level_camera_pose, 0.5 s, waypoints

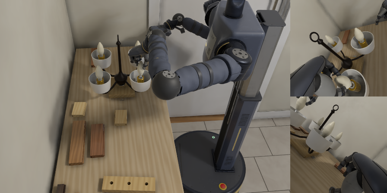R 32 932 1417, -48 85 -23, -77 -53 -36, 32, tips 15 14 124, 15 79 126, 6 44 74, -10 40 66, -21 39 60. L -19 816 1066, 1 100 0, 77 -1 -64, 15, tips 15 -25 124, 15 -64 125, 6 -45 63, -10 -43 56, -22 -42 51. Base. Camera 1894, 0 69 72, 100 0 0
R508733604452585477423447464032t500500500i500500500m500500500r500500500l500500500 L495704516501600500577499436015t500500500i500500500m500500500r500500500l500500500 B500500500

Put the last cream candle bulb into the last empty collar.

L495707517501600500577499436000t501485497i502514496r500501500
